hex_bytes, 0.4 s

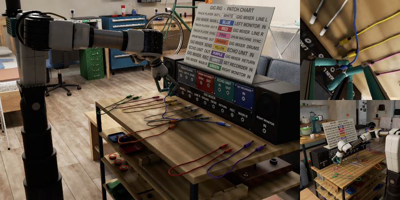R 94 553 1701, 34 92 18, -78 17 60, 28, tips 0 -10 175, -38 -22 122, -7 5 173. Base. Camera 569, -1 31 95, 100 2 0

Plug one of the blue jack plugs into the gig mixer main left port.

7C97DC81B8187B5853DAC800800800800800800800800800800800800
